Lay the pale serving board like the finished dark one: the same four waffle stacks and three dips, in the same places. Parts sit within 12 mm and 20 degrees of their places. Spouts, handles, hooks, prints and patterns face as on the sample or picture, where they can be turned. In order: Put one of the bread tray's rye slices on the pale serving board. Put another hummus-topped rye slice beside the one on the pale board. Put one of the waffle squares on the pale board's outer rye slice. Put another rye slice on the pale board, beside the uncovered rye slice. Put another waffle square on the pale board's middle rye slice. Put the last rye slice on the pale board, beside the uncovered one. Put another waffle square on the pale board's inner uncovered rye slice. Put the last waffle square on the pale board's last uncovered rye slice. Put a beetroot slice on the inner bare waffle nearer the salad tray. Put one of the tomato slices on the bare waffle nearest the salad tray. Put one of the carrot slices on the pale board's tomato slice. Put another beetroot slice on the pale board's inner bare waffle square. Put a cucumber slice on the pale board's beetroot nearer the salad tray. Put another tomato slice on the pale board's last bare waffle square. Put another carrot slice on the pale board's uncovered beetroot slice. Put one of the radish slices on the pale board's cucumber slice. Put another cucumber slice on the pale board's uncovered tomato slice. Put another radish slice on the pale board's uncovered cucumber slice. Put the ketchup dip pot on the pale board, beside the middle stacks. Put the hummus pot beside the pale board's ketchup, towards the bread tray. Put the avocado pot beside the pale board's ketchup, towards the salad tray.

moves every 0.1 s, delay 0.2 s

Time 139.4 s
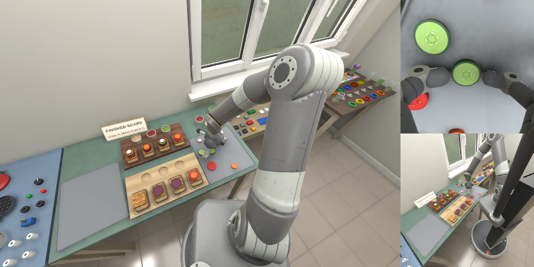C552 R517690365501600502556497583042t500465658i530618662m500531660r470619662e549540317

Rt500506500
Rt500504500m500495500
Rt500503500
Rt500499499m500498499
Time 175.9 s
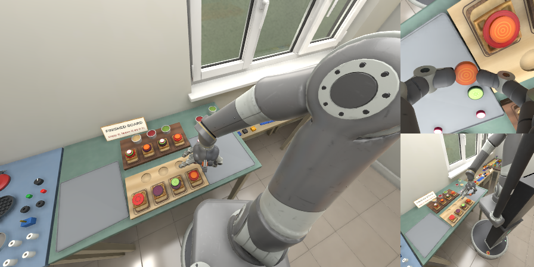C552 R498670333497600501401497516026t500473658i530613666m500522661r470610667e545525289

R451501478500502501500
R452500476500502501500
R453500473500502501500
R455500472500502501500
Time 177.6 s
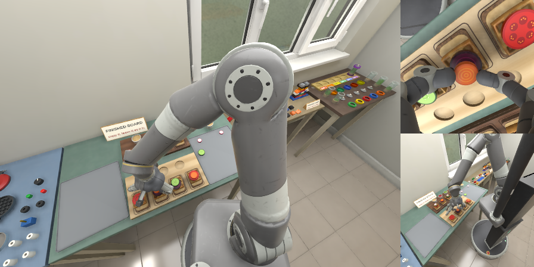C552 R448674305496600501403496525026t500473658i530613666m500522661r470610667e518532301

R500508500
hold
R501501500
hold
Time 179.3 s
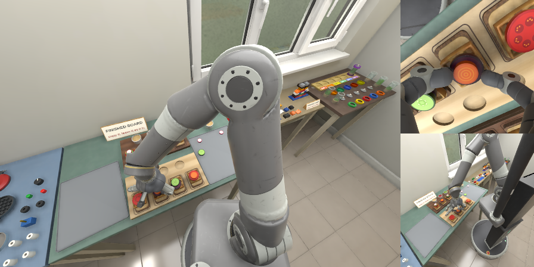C552 R448677305496600501403496525036t500469658i530622660m500529661r470620661e516533302

R516485518500498500500i500502498
R525489529499496500500i500503497r500502498
R532495537499495500500r500504496
R535499540500495500500
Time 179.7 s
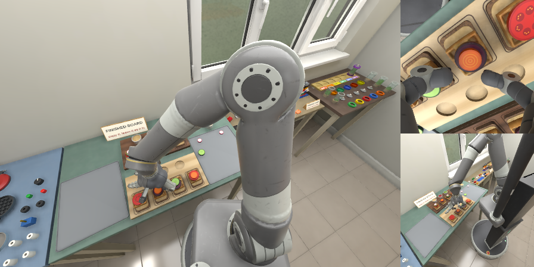C552 R452671309496600501403496523036t500469658i530622659m500529661r470622660e522530299

R536500540500495500500
R535500540500495499500
R535500541501495499500
R535500541501495500500
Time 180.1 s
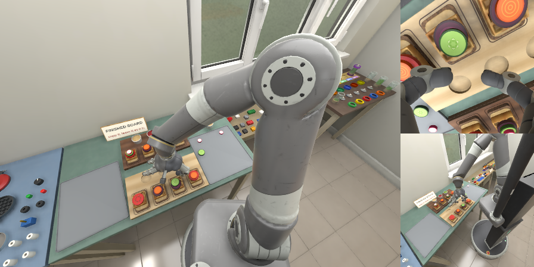C552 R469670327496600500401496515036t500469658i530622659m500528661r470622660e536530301

R536500539500495500500e524506510
R536500540500495499500e524508512
R535500541501495499500
R534500540501495499500
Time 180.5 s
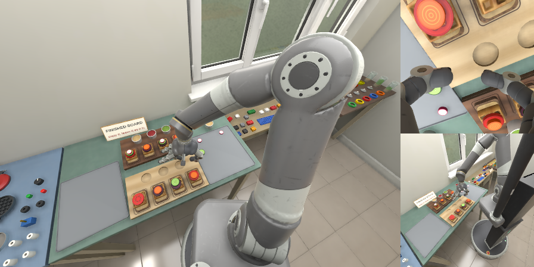C552 R482670343495600500400495508036t500469658i530622659m500528661r470622660e544531304

R535500539500495499500
R536500540500495500500
R535500540501495500500
R535500540501495500500
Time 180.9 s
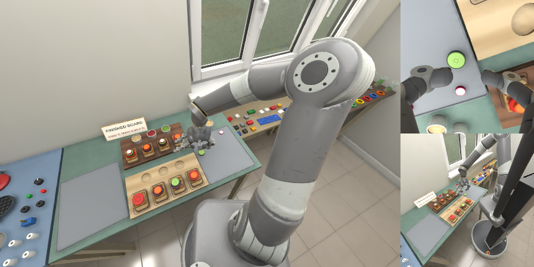C552 R498670360496600499400496499036t500469658i530622659m500528661r470622660e554536309

R535501540501495499500
R535503540501495499500
R535504540500495500500
R534509539500495500500
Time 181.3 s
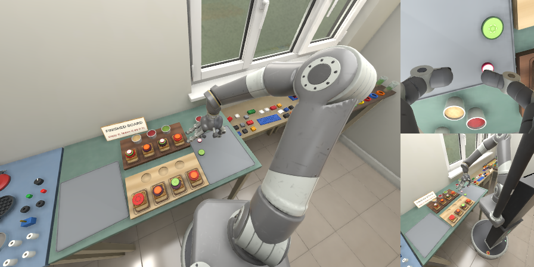C552 R514670378496600499400496491036t500469658i530622659m500528661r470622660e563541314

R533515537501495499500e516525520
R525523529501497499500
R516528519501498500500
R507525509
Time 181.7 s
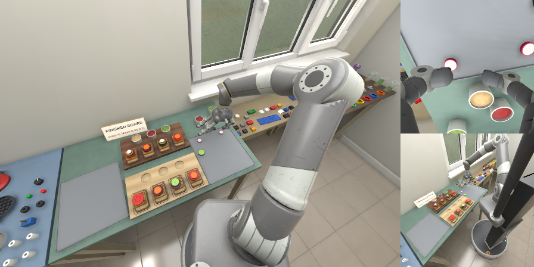C552 R531675396496600499402496483036t500469658i530622659m500528661r470622660e572554324

R501517502
R499508499
hold
hold
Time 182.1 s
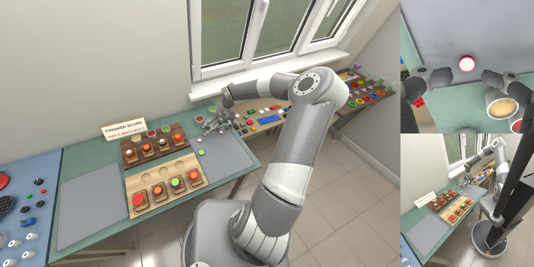C552 R534685400496600499402496481036t500469658i530622659m500529661r470622660e573559328

R499506500t500503500i500503497m500497500r500503497
R499513499t500502500i500502498m500497499r500502498
R499514499t500504499i500499500m500494498r500499500
R499510499t500500499i500503497m500498499r500504497
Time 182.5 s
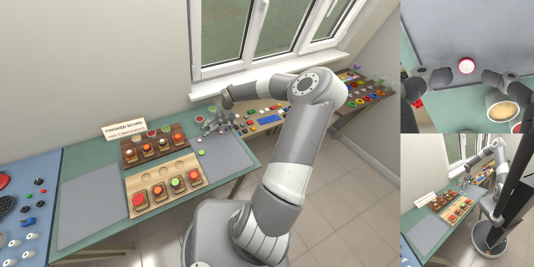C552 R534687400496600499402496481034t500470658i530622660m500527660r470621660e573560330

R500505500t500502499i500502498m500496499r500503497
Rt500500501i500503497m500501501r500506494
Rt500500501i500503497
Ri500503497m500502501
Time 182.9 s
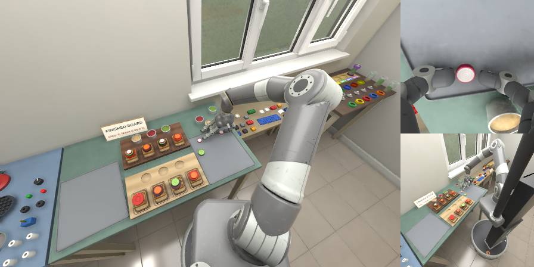C552 R533690400496600499402496481029t500472657i530619662m500524659r470620661e573561331

Rt500504500i500507494m500496500
Rt500506500m500495500
hold
Rt500504500m500495500
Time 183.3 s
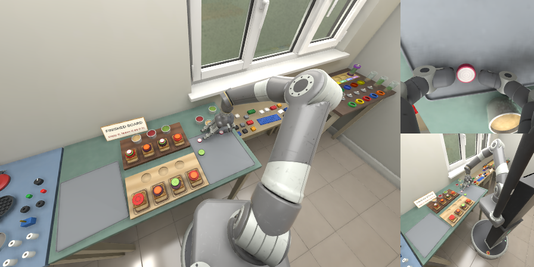C552 R533690400496600499402496481024t500474658i530620661m500522660r470619662e573561331

Rt500503500m500496500
Rt500498500m500499500
Rt500500498i500499500m500498498r500503497
Ri500497503r500501499
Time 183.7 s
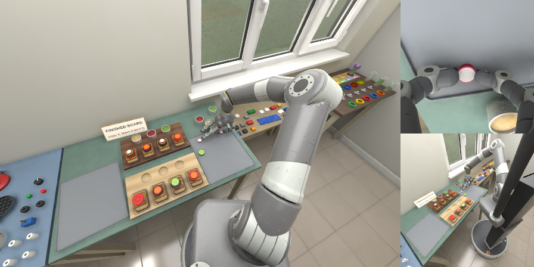C552 R533690400496600499402496481019t500477659i530623658m500519661r470619662e573561331

Rt500502499i500496503m500497499r500499500
Ri500498502
Ri500498501r500501499
Ri500496503r500503498
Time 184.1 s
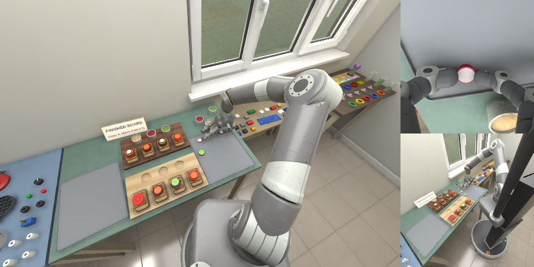C552 R533690400496600499402496481019t500476658i530618662m500519660r470614666e573561331

Rm500497499
Ri500495503
R500499500
R500496500i500496502
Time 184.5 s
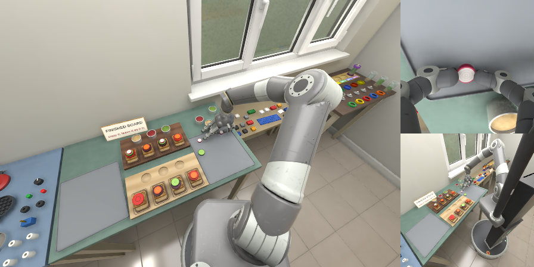C552 R533690400496600499402496481019t500477658i530615665m500519660r470615665e573561331

R500492500
R499487498
R496478494
R491469489500501500500
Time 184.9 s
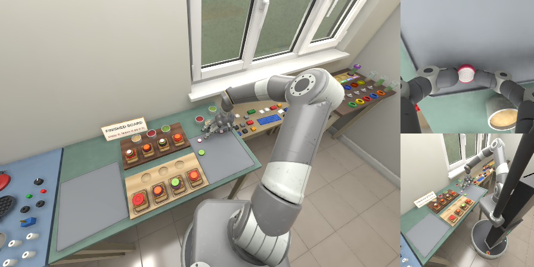C552 R533687399496600499402496481019t500477658i530610667m500519660r470616664e573559329

R483468478500502500500
R476472467499504500500
R472479460499504500500e488474476
R469485458499504500500e487477478
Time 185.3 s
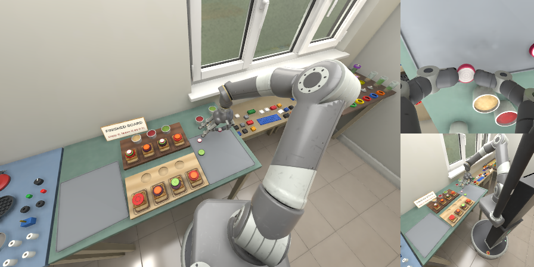C552 R528675392496600500401496484019t500477658i530610667m500519660r470616664e570552323

R469491457499504500500e485479480
R468494457500504500500e484481481
R468496456500505500500
R468498456499505500500
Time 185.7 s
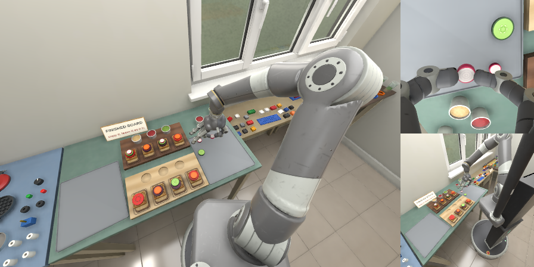C552 R513669372496600500400497491019t500477658i530610667m500519660r470616664e562538310

R468499456499504501500
R468500457499504501500
R469500457499504500500
R469500456499504500500
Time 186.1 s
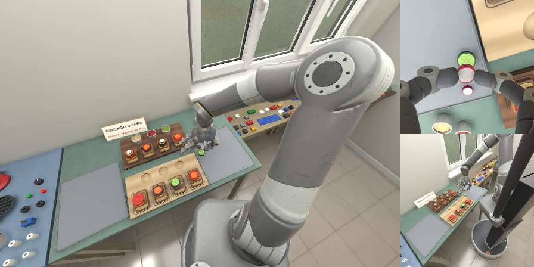C552 R498669352496600501400496498019t500477658i530610667m500519660r470616664e553532303

R468500456500504501500
R469500456500504501500
R468500456499504500500
R469500458499505500500
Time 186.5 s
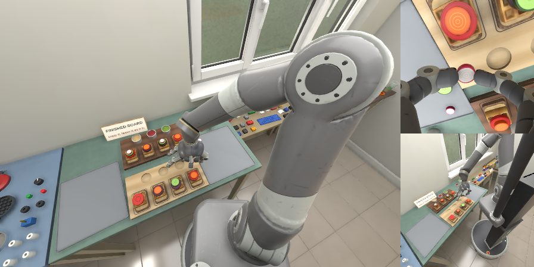C552 R486669336497600501400496504019t500477658i530610667m500519660r470616664e545528297

R472501462499504501500
R477502468499503501500
R485504479
R492506489
